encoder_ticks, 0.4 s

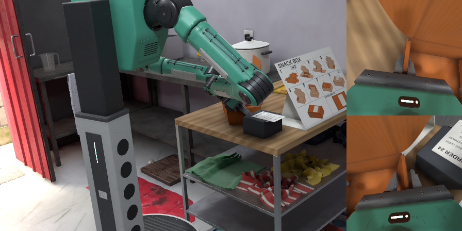R joints 1 50 -49 122 -12 -98 109, 394 -372 45, 43 -57 -70, -80 -60 0, 34. L joints 50 -3 -89 70 28 -40 36, 563 -253 34, 40 -56 -73, -80 -60 2, 9. Torso joints 766. Base. Camera -1125 -1146 629, 74 59 -32, 59 -80 -10
2061,2619,1489,3441,1914,938,3289,34,2615,2017,1030,2840,2362,1592,2455,9,766,0,0,2048

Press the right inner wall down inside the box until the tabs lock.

2060,2624,1493,3441,1918,942,3289,1,2606,2019,1034,2838,2345,1607,2464,4,765,0,0,2048
